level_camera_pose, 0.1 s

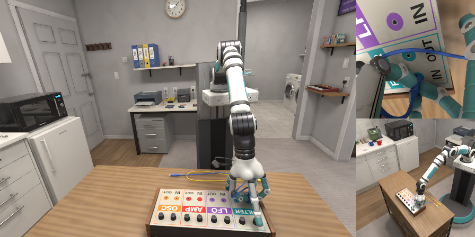R 202 445 431, 7 98 -20, 98 -3 20, 7, tips 0 -11 132, 90 -29 145, 7 10 132, -7 9 132, -95 -31 143. Base. Camera 505, -2 33 95, 100 7 0
R550611358507598480598497520007t500500500i500500500m500500500r500500500l500500500 B500500500

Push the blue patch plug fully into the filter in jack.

R551614358507598481598497520000t500520482m489484484r512485484l495498496
